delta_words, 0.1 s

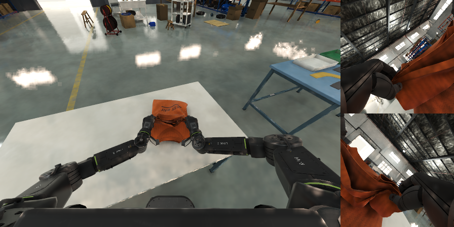R 104 589 428, -12 70 70, -12 -71 69, 0, tips 22 41 101, 16 54 107, 3 47 104, -11 43 103, -23 44 92. L -106 592 435, 11 70 70, -11 71 -70, 0, tips 14 -41 100, 19 -56 107, 4 -53 107, -11 -44 103, -24 -45 92. Base. Head 0 50. Camera 1540, 0 77 64, 100 0 0

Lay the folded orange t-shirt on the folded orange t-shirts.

R down 12 near 11 tipaway 1t497526482i501473488m501491495l500500500 L down 11 near 10 tipaway 0 close 1t504476485i497527488m500513494r500500500l500500500
